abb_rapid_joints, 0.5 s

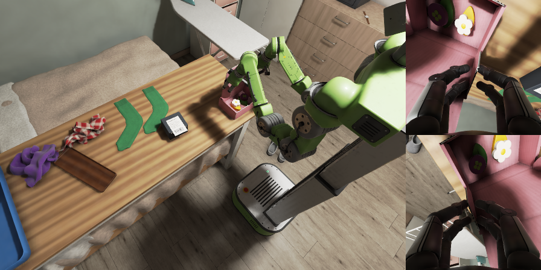R joints -11 -7 63 69 129 131 73, 574 -117 192, 36 1 -93, 33 93 14, 10, tips 18 -15 147, 18 11 146, -18 13 147, -18 -12 146. L joints -16 -6 62 68 127 131 78, 572 82 191, 36 -1 -93, -34 93 -14, 11, tips 18 13 146, 18 -14 147, -18 -15 147, -18 14 147. Torso joints 729. Base. Camera 9 772 1057, 39 -36 -85, -62 -78 5
T_ROB_R: MoveAbsJ [-10.9,-7.3,63.2,68.8,129.1,130.9,72.7], vmax, fine, tool0;
T_ROB_R: g_MoveTo 10.3;
T_ROB_R: Set_thumb [18.0,-15.4,147.0];
T_ROB_R: Set_index [18.4,10.9,145.6];
T_ROB_R: Set_middle [-18.4,13.2,146.6];
T_ROB_R: Set_ring [-18.4,-11.8,145.9];
T_ROB_L: MoveAbsJ [-15.7,-5.7,62.1,67.8,127.4,130.5,77.5], vmax, fine, tool0;
T_ROB_L: g_MoveTo 11.4;
T_ROB_L: Set_thumb [18.2,13.3,146.4];
T_ROB_L: Set_index [18.4,-14.1,146.7];
T_ROB_L: Set_middle [-18.4,-14.8,146.9];
T_ROB_L: Set_ring [-18.4,14.0,146.8];
Set_torso [729.0];
Set_base [0.0,0.0,0.0];

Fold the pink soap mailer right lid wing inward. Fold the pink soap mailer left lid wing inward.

T_ROB_R: MoveAbsJ [-13.2,-5.0,62.6,66.8,123.4,134.0,81.4], vmax, fine, tool0;
T_ROB_R: g_MoveTo 3.3;
T_ROB_R: Set_thumb [18.6,-10.4,145.8];
T_ROB_R: Set_index [18.4,7.6,144.7];
T_ROB_R: Set_middle [-18.4,5.9,143.8];
T_ROB_R: Set_ring [-18.4,-7.4,144.9];
T_ROB_L: MoveAbsJ [-17.7,-3.2,61.2,66.0,122.4,133.4,86.4], vmax, fine, tool0;
T_ROB_L: g_MoveTo 8.9;
T_ROB_L: Set_thumb [19.1,11.0,145.3];
T_ROB_L: Set_index [18.4,-14.2,147.0];
T_ROB_L: Set_middle [-18.4,-9.9,144.9];
T_ROB_L: Set_ring [-18.4,14.0,147.0];
Set_base [0.0,-0.2,0.0];
